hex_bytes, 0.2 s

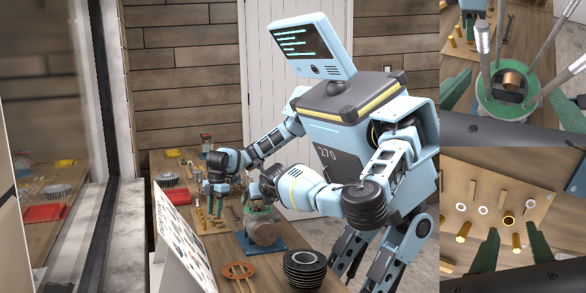R -56 605 1473, -12 99 -11, 67 0 -75, 38. L 112 503 1317, -16 62 77, 98 1 19, 110. Base. Camera 672, -1 23 97, 100 6 0

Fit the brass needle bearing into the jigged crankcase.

800800800800800800A8279F7FE6B580080080000C800800800
